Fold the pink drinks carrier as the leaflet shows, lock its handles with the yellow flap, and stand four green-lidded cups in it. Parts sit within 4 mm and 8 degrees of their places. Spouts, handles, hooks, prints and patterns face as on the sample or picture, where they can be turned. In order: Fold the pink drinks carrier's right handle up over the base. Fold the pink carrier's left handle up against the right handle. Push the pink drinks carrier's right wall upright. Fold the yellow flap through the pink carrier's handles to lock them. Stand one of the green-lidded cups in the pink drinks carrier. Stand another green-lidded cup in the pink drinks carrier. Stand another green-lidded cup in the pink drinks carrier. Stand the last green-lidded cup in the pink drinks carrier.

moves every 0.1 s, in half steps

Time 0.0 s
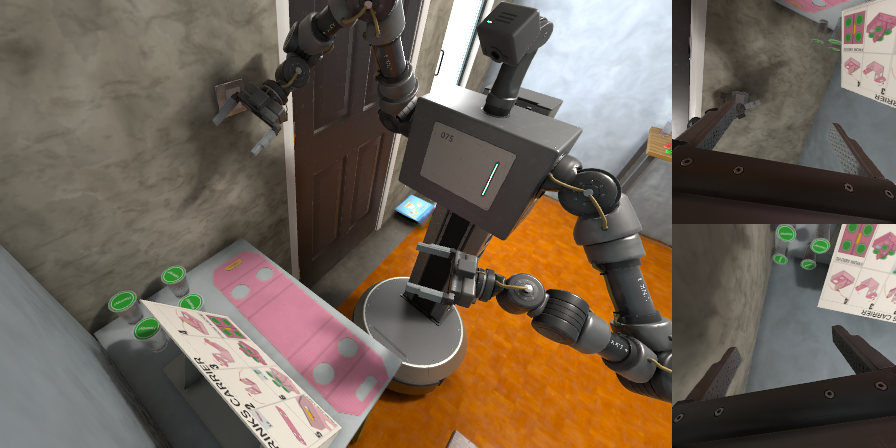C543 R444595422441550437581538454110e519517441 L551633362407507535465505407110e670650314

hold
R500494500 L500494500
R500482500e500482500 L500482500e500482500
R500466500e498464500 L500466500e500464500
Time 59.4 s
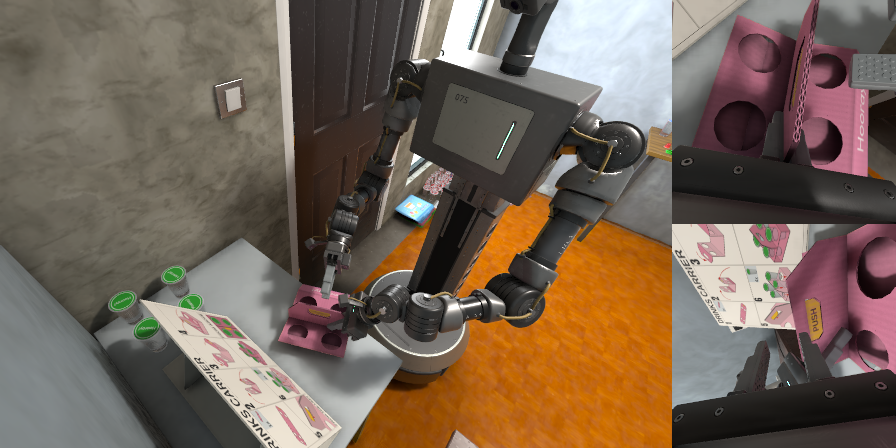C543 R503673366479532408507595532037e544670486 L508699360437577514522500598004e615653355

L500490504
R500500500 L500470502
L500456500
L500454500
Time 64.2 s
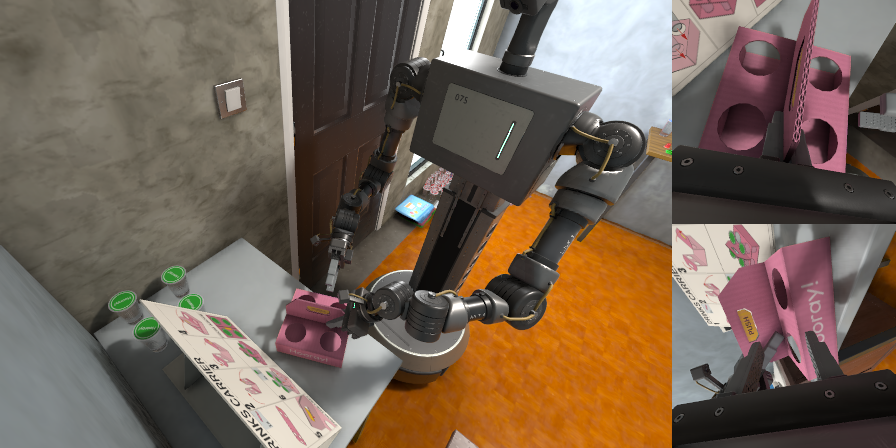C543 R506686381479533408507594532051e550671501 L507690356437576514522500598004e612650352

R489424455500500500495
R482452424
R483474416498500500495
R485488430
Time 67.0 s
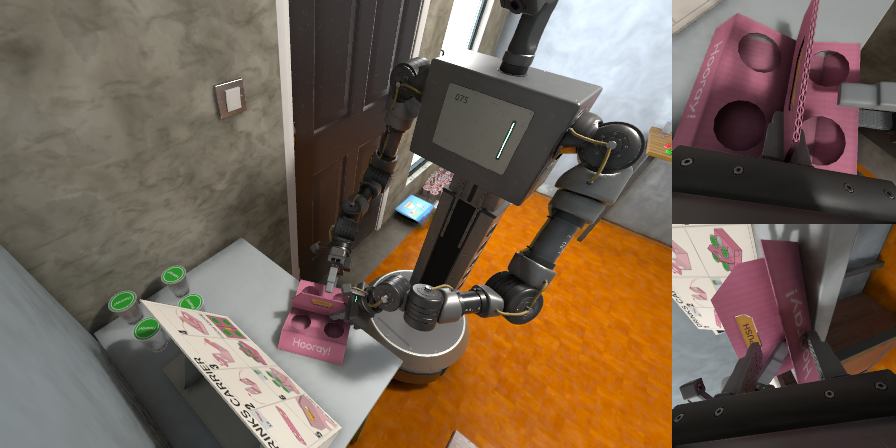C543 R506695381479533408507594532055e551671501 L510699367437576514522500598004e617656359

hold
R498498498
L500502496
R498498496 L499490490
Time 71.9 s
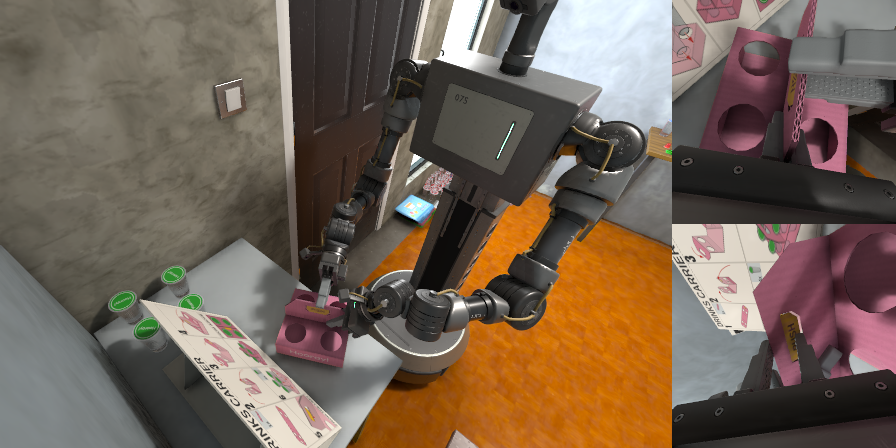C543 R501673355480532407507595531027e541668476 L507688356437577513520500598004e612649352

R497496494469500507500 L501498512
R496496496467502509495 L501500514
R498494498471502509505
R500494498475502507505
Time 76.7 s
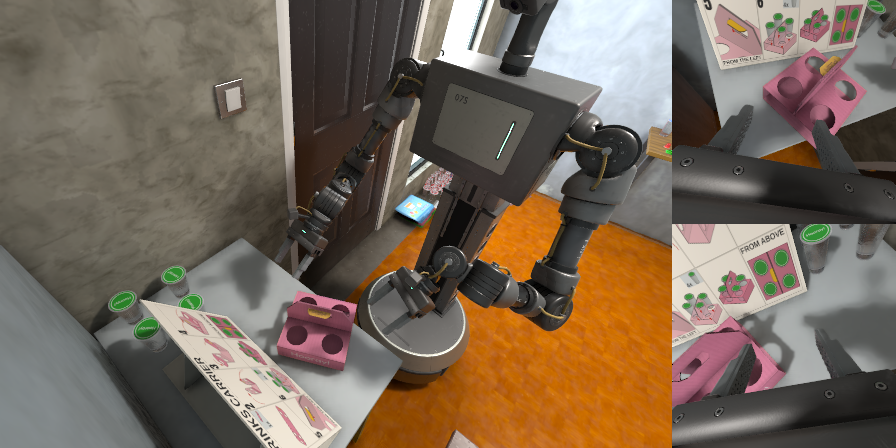C543 R474672386448566446431505572072e521663487 L535669349431567473463500593072e639662359

R478496516517496508500
R493498505506498503500
hold
hold
hold
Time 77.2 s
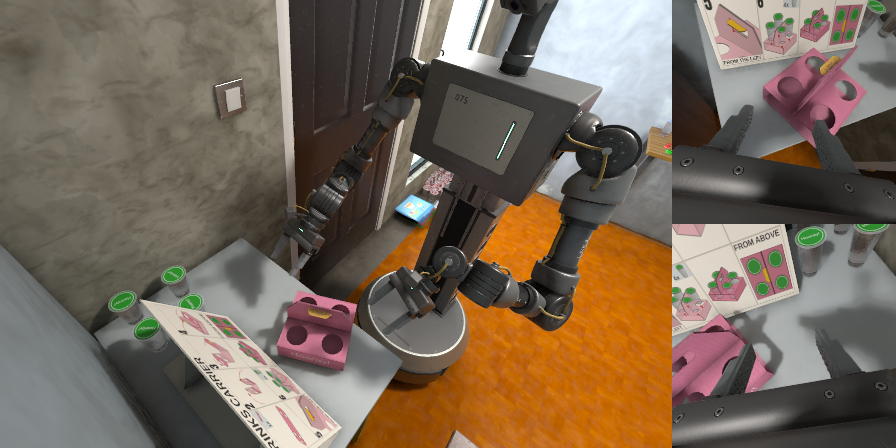C543 R473672387448568449430500571072e519662487 L535669349431567473463500593072e639662359

R500494500e496490502 L500494500e506492497
R500480500e496478502 L500482500e506480497
R500466500e498468502 L500468500e504468496
R502458500e500462498 L502456502e498462502
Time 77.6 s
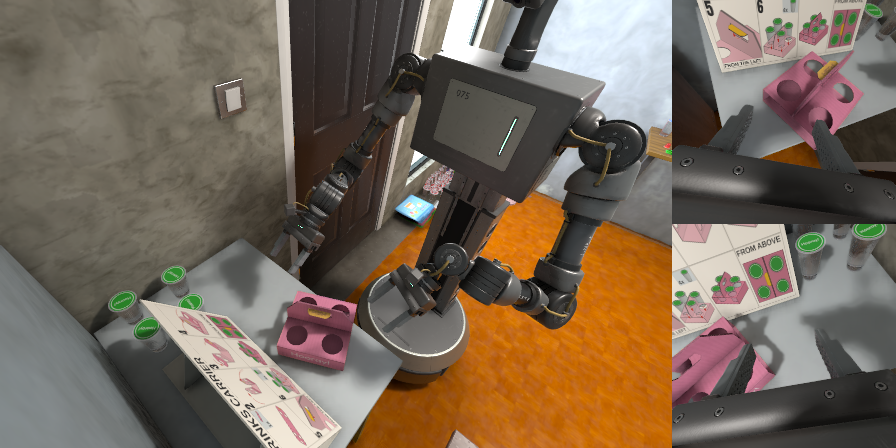C543 R473668387448568448430500571072e518657487 L535666349431567473463500593072e639658358

R500448500e502458496 L502446502e484462514
R500446500e503458494 L500446500500500500500e480464520
R500452500e500458498 L498452500e489462513
R500458500e500458500 L500458500e498458502
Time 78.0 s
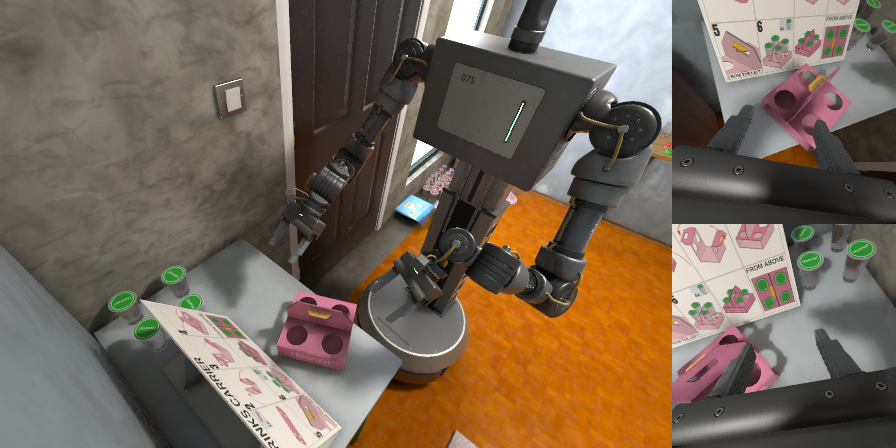C543 R473657387448568448430500571072e518648486 L535654349431567473463500593072e636649361

R500458500e500458500 L500458500e502458498
R502458500e500458500 L500458500e502458498
R502458500e500458502 L502458500e502458498
R500460500e500458502 L502460500e504458496
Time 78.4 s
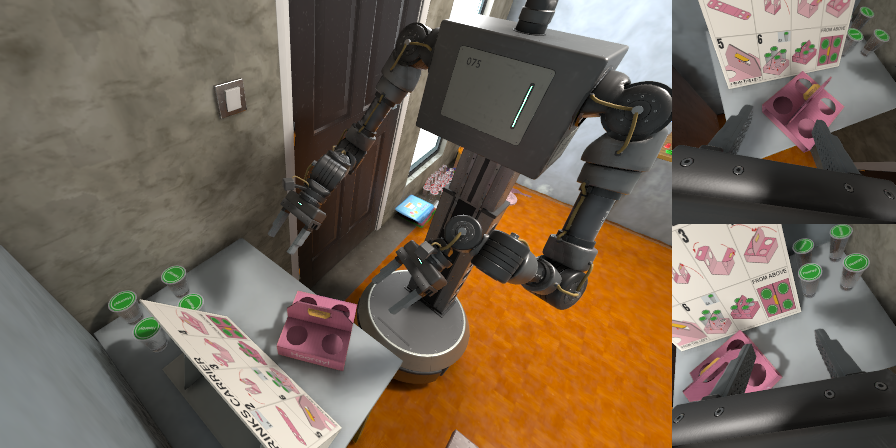C543 R473648387448568448430500571072e518639486 L535646349431567473463500593072e636640361

R500458500e500458500 L500458500e500458500
R500458500e500458500 L500458500e500458500
R500458500e500458500 L500456500e498458502
R500458500e500458500 L500456500e500458500
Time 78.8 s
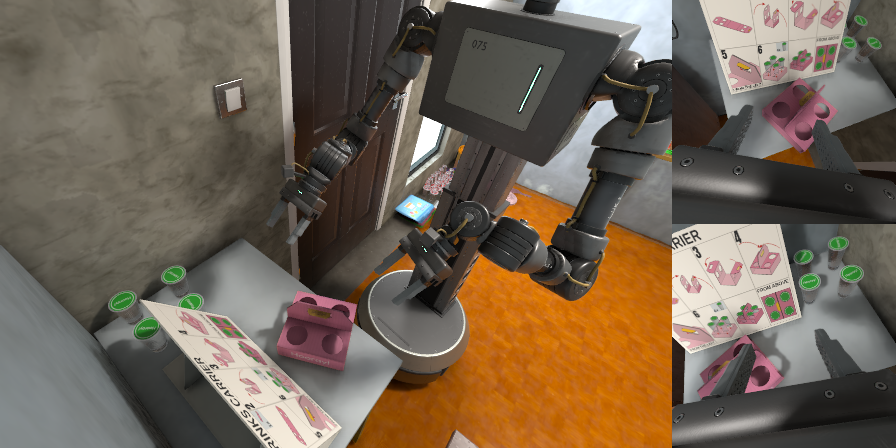C543 R473640387448568449430500571072e518630486 L535638349431567473463500593072e636631361

R500464500e498458504 L500462500e513454489
R500476500e495460508 L500474500e527454477
R500490500e497478506
Re500496502
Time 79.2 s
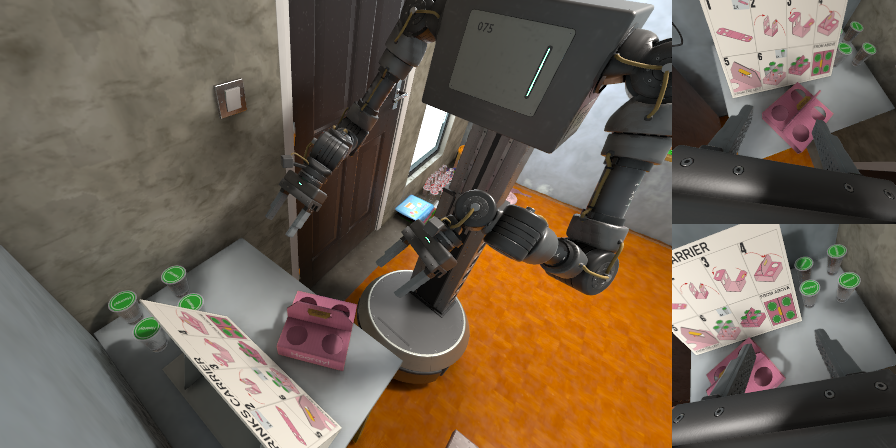C543 R473633387448568448430500571072e518622487 L535631349431567473463500593072e639623358

hold
hold
hold
hold
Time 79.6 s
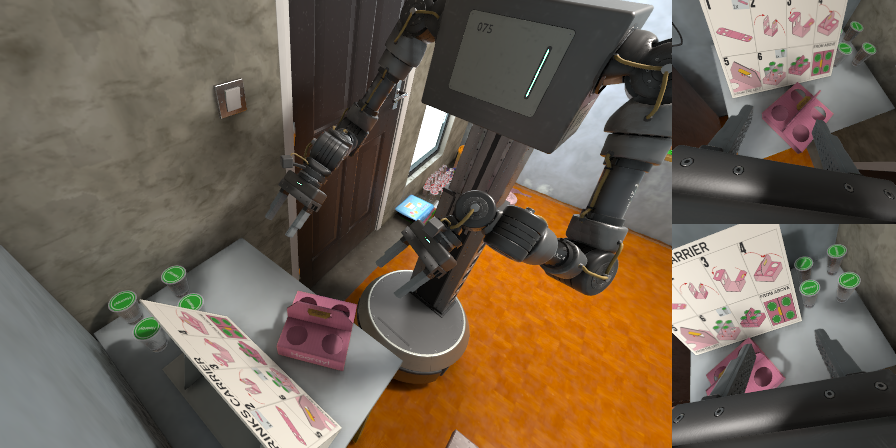C543 R473633387448568448430500571072e518623487 L535631349431567473463500593072e639623358

B504500491
B511500475
R496500502 L496500500 B518499457
B524499444
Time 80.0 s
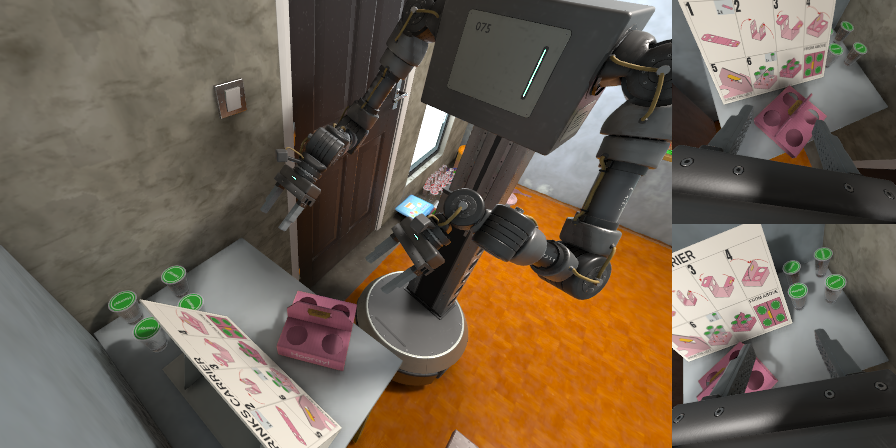C543 R466633395444568452435500576072e517623491 L526630353429567477470500595072e629623354

L490502501 B527498438
R498502502 B527498438
B524499444
B519499459
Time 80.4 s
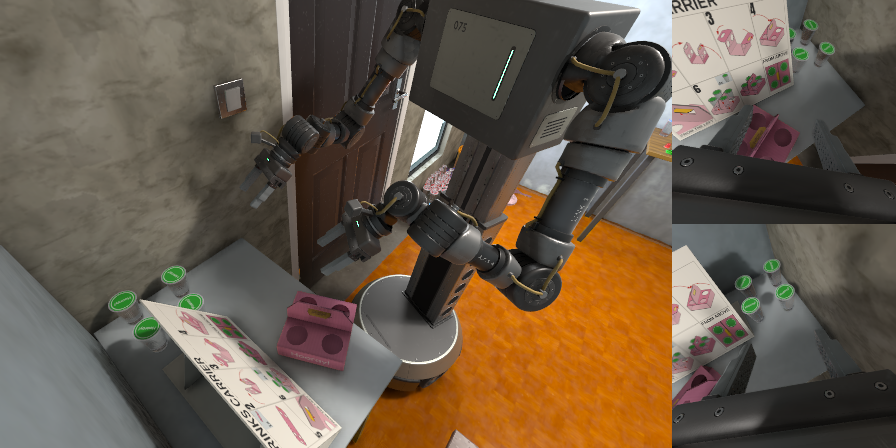C543 R447634416437568463450500586072e516623501 L498631364427567490487500599072e601623347

L506498501 B512500474
R504498498 L506498499 B506500492
R504498496 L506498497 B507500511
R504496496 B514500528
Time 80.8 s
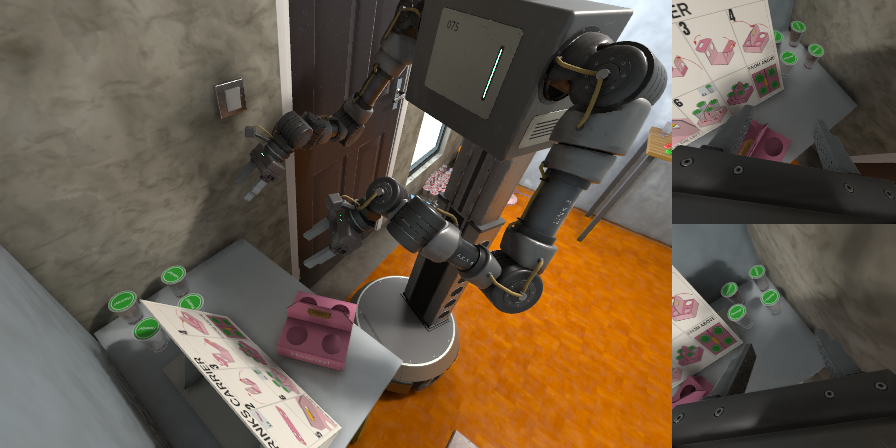C543 R443633420435568465453500588072e514623503 L492631366426567493491500600072e594623346

R499498494 B523501543
L495506491 B530501555
R493506491 B536502563
B539502570
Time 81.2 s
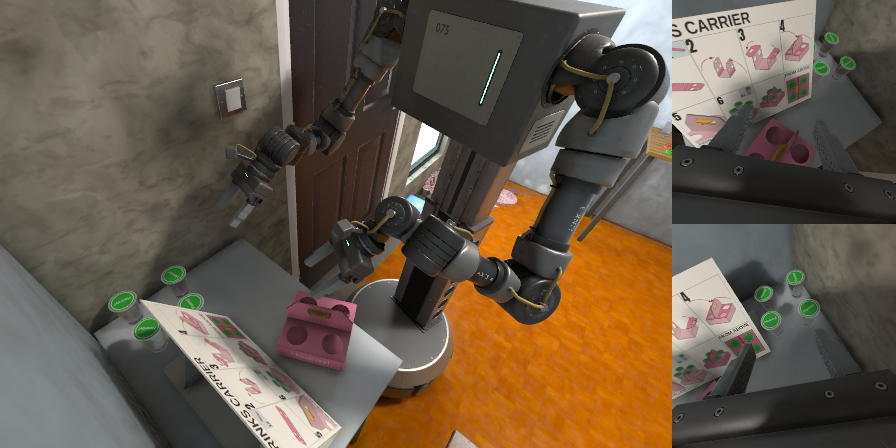C543 R438633389442568455440500580072e496623482 L496631343428567482475500597072e600623339

B540503571
B539502569
B535502563
B530502555
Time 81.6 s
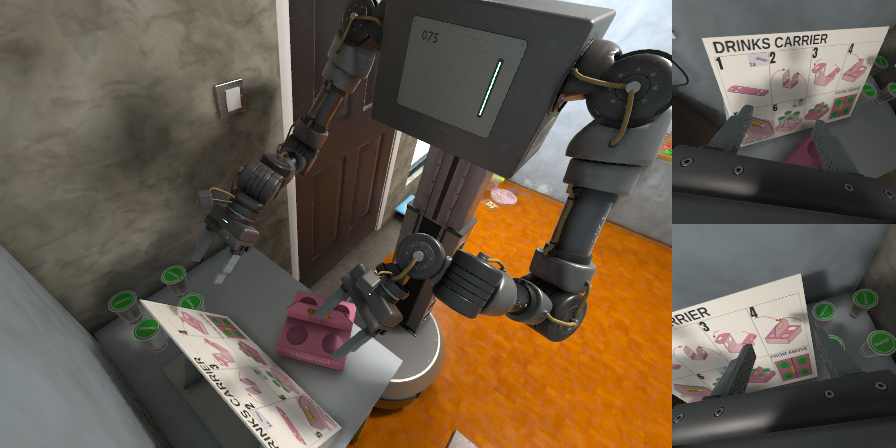C543 R440633352450568446426500568072e477623450 L504631317432567469458500591072e609623332

B524501543
B516501526
R501496506 L501496506 B507500512
R499496510 L499496508
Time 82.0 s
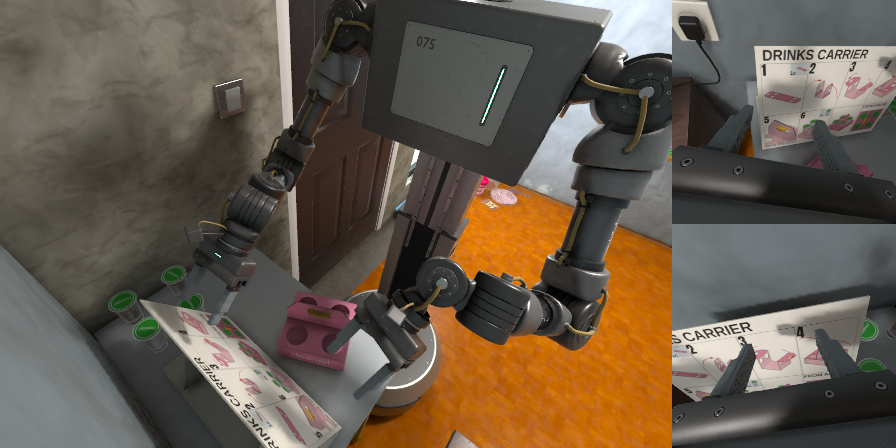C543 R444634328457568441419500559072e471623435 L512631302437567462448500586072e613623329

hold
hold
hold
R500502496
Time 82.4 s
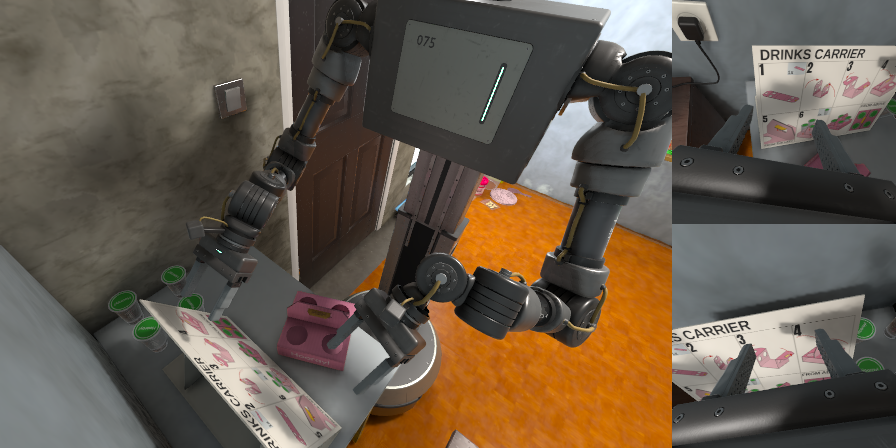C543 R444633330457568440419500559072e472623435 L512631303436567461448500585072e613623329

hold
hold
hold
hold
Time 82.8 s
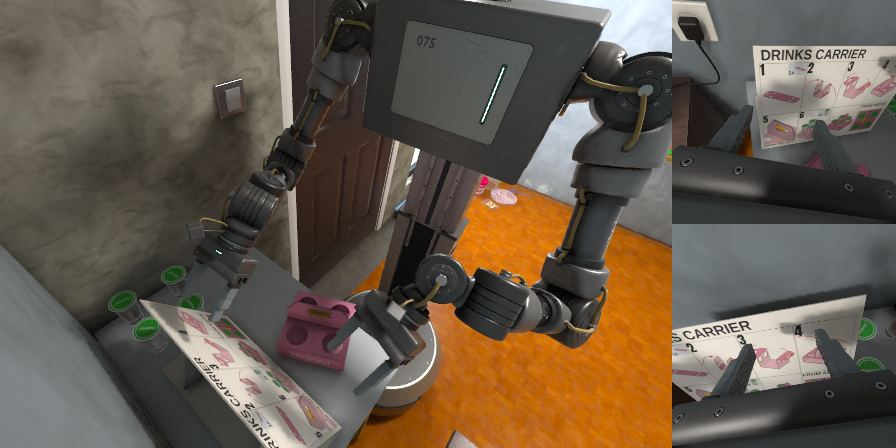C543 R444633330457568440419500559072e471623435 L512631303436567461448500585072e613623329

R493514511508498499500
R485532527516494498500
R479552548526490497500
R471564565535486496500
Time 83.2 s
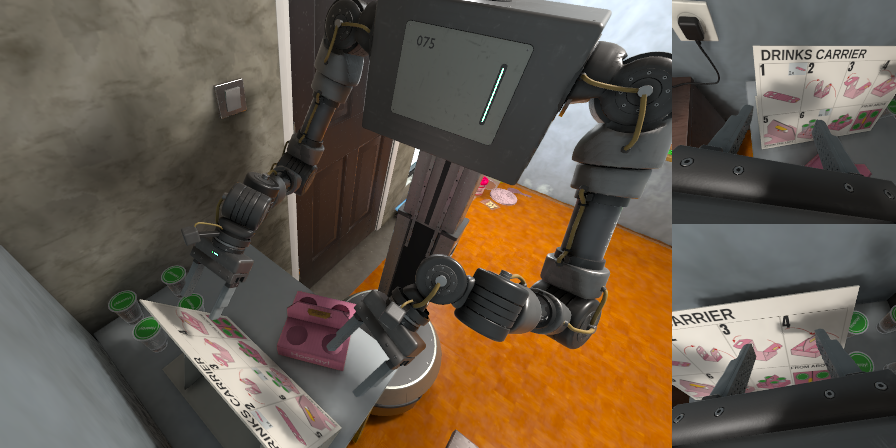C543 R441639335460575447416495555072e481627434 L512631303437567461448500585072e613623329

R462576574539480494500
R458578572539476494500
R453578567535468492500
R447570561527460491500
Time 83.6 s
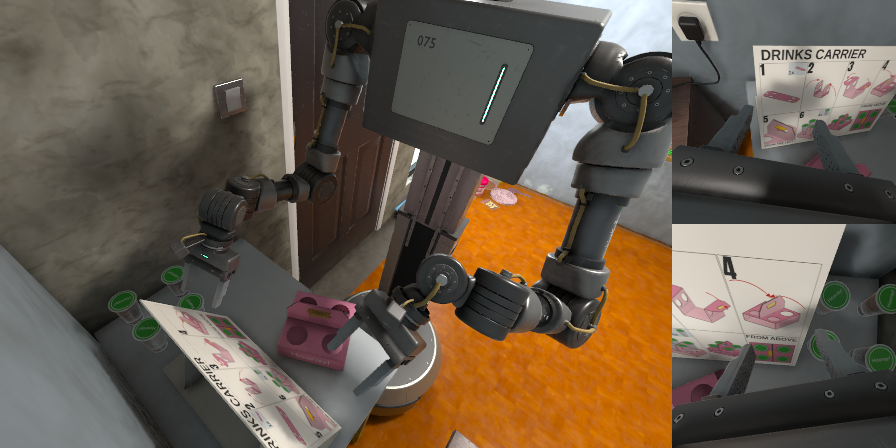C543 R432656351473589463407487535072e493628426 L512631303436567461448500585072e613623329

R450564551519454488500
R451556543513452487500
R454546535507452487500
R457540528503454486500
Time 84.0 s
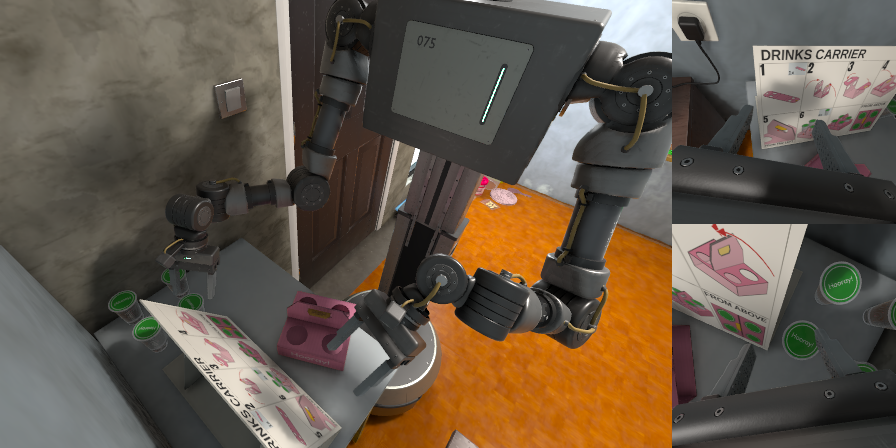C543 R422669360494594466400494499072e487623415 L512631303436567461448500585072e613623329

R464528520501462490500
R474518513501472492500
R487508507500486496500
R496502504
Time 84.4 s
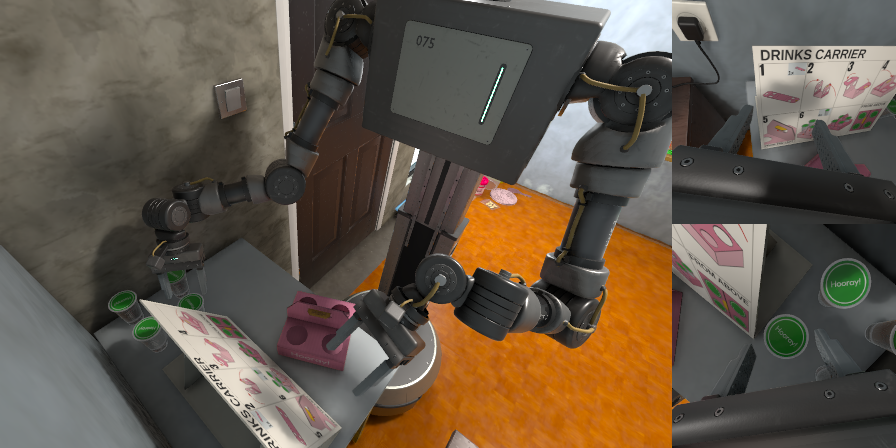C543 R416673363508594467402500478072e474618414 L511631303437567461448500585072e613623329

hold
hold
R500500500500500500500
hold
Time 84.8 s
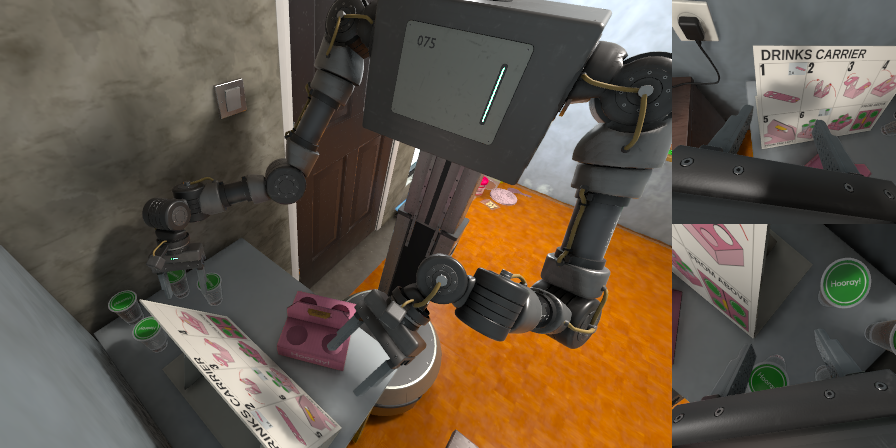C543 R416673363508594467402500478072e474618414 L512631303436567461448500585072e613623329

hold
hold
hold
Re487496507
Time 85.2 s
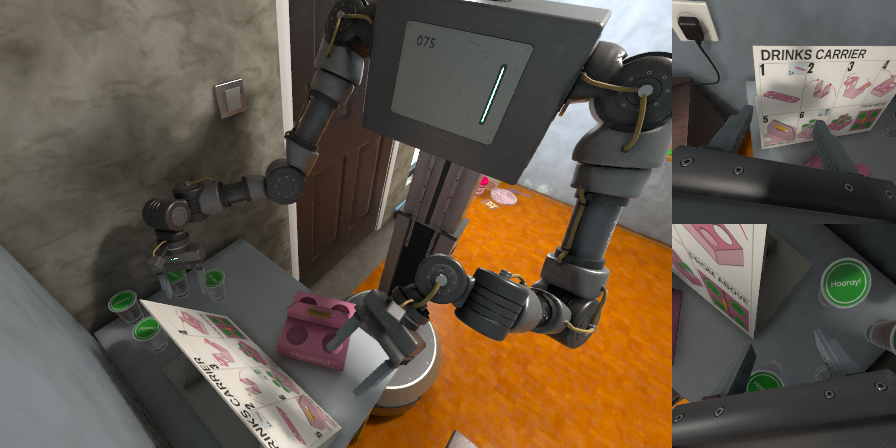C543 R416673363508594467402500478072e474618414 L512631303437567461448500585072e613623329

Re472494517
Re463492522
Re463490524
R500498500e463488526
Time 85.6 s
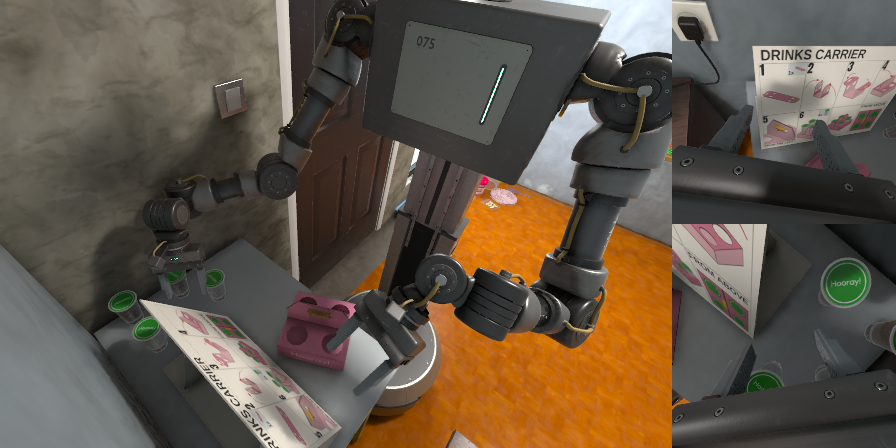C543 R416673363507594467402500478072e468617419 L511631303436567461448500585072e612623329

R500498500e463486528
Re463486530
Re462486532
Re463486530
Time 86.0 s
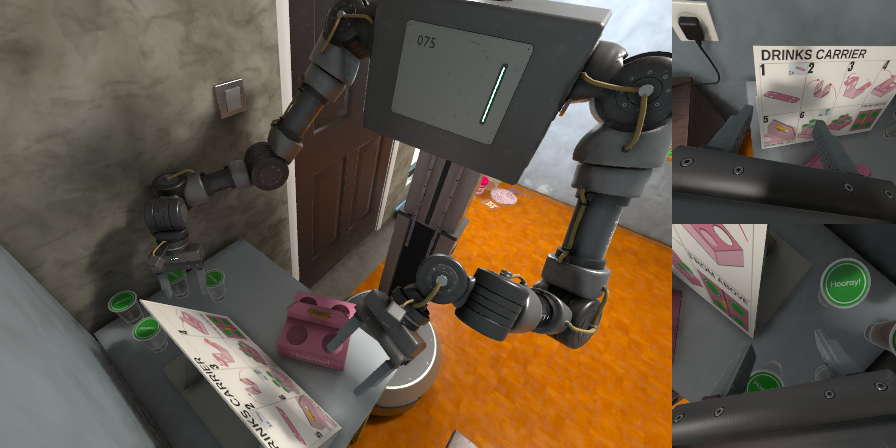C543 R416673363507594467402500478072e460614425 L512631303437567461448500585072e613623329

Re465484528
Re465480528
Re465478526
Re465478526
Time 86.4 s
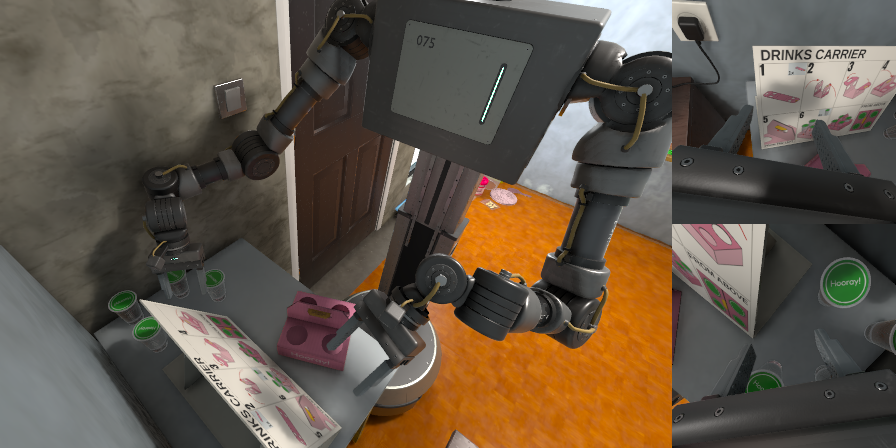C543 R416673363507594467402500478072e453610431 L512631303437567461448500585072e613623329

Re467478525
Re468476521
R502500504498504500500e475482530
R505500511492512501500e495502546
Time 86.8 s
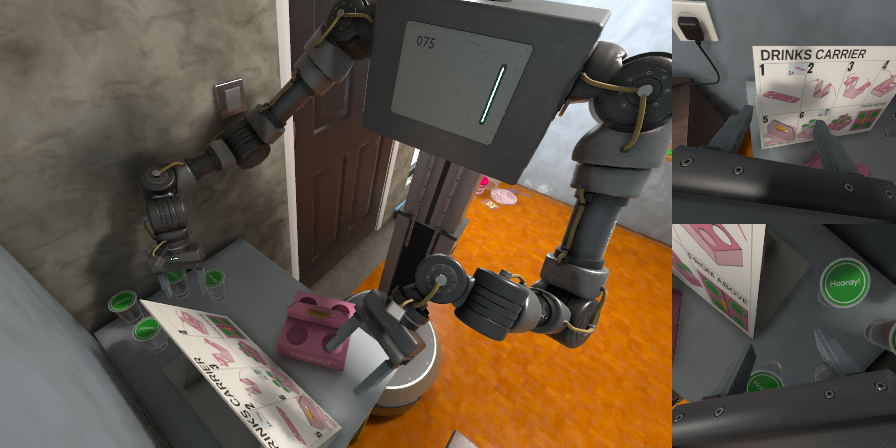C543 R416673363507594466402500479072e446606437 L511631303436567461448500585072e612623329

R510498521486524501500
R513498530482536502500
R516498536477542504500
R516498540475544505500
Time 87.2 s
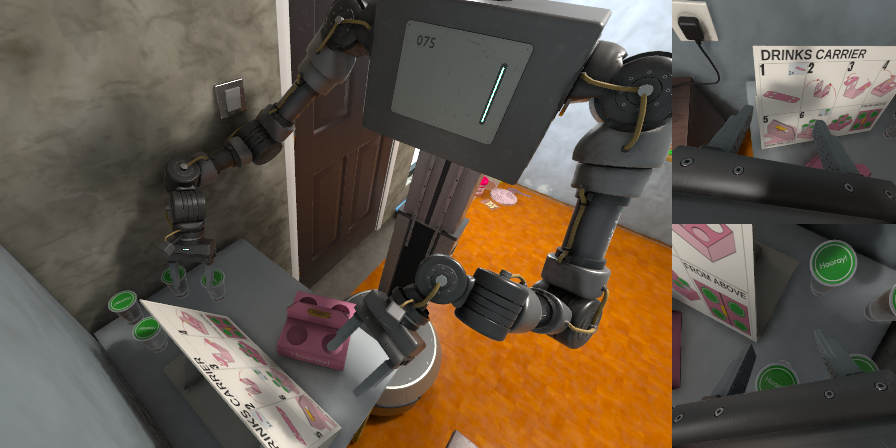C543 R419673369496589455400497503072e454613453 L512631303437567461448500585072e613623329

R516498542475546505500
R516498542473546505500
R518496542473546505500
R520496542473544507500
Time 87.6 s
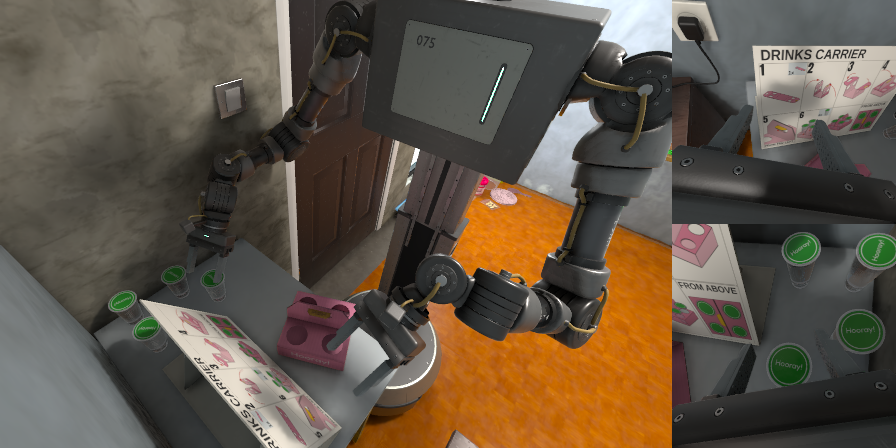C543 R422673378476579443407498536072e473621472 L511631303436567461448500585072e613623329

R522498541475540507500
R519498534481532508500
R514500524487520507500
R505500511494510503500
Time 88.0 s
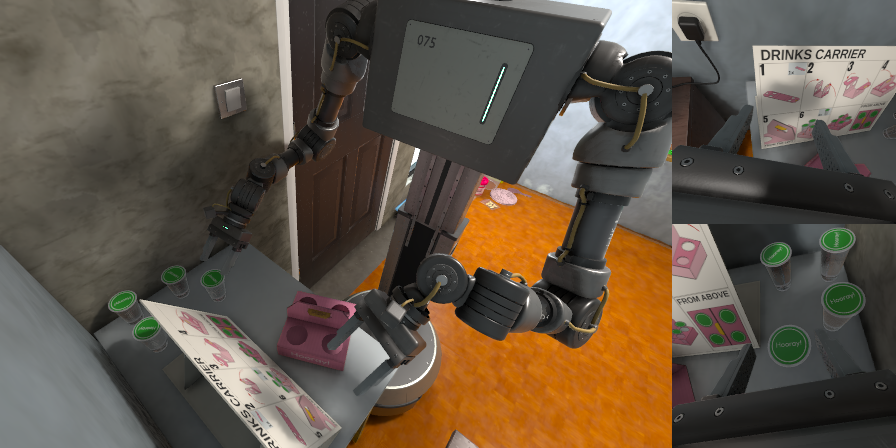C543 R426672385459569440418500557072e492625481 L512631303436567461448500585072e613623329

hold
hold
hold
R498512496
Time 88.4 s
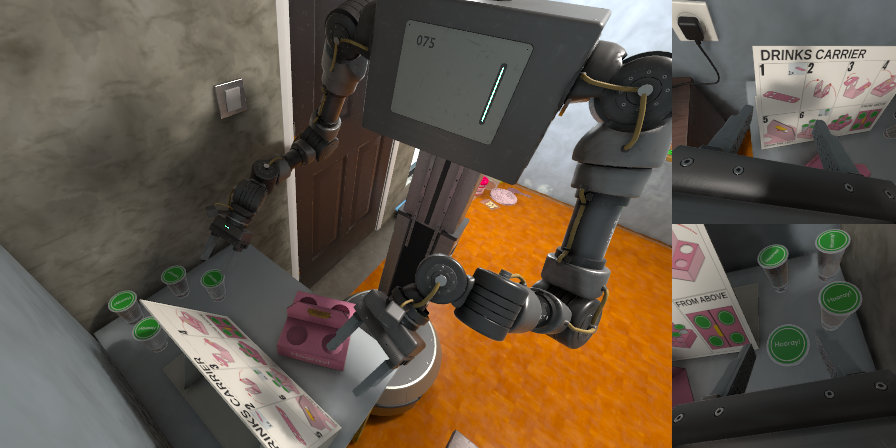C543 R426672385458568440419500558072e493626481 L511631303437567461448500585072e613623329

R493524491
R488534485
R484540480
R488536481
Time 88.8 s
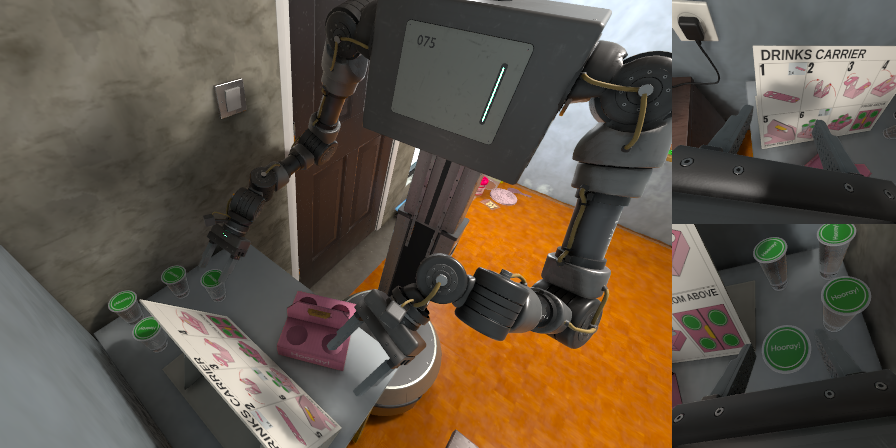C543 R424678383458568440419500558072e492627476 L512631303436567461448500585072e613623329

R492528485
R495518493
R498510498500500500497
R500506500500500500496
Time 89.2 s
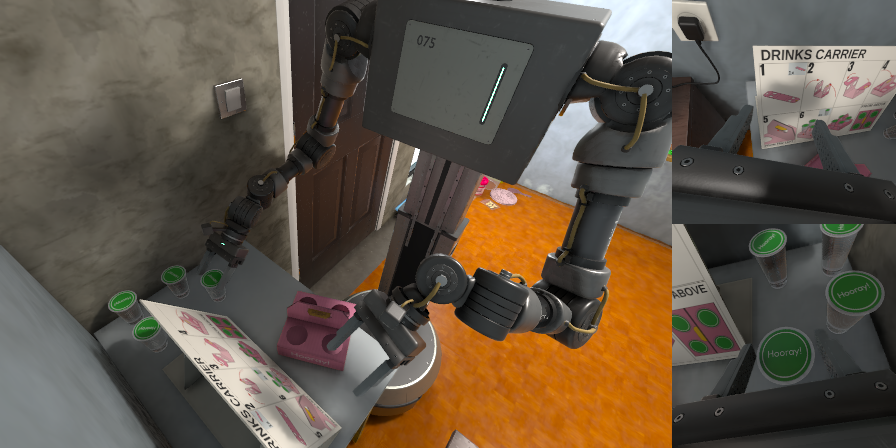C543 R422683380458568440418500558069e491628473 L512631303436567461448500585072e613623329

R500504500500500500497
R500502500
R500500500500500500497
hold
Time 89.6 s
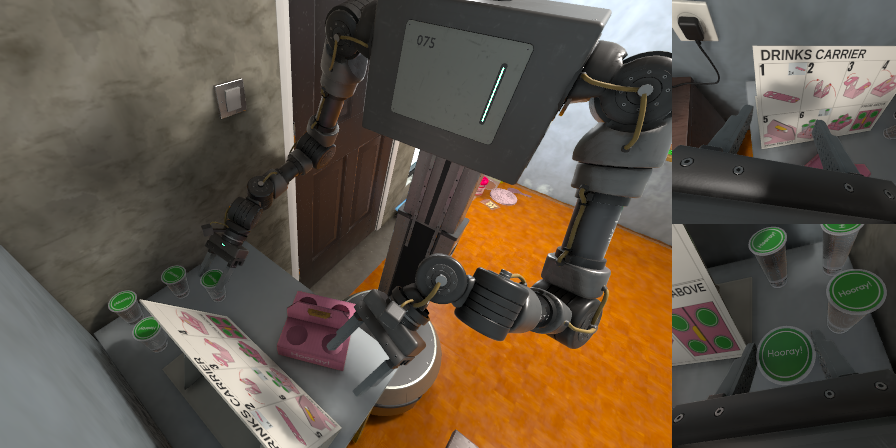C543 R422684380458568440418500558064e491628472 L512631303436567461448500585072e613623329

hold
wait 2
R509480495502498500500
R518456486502496500500
R531430469500494502500
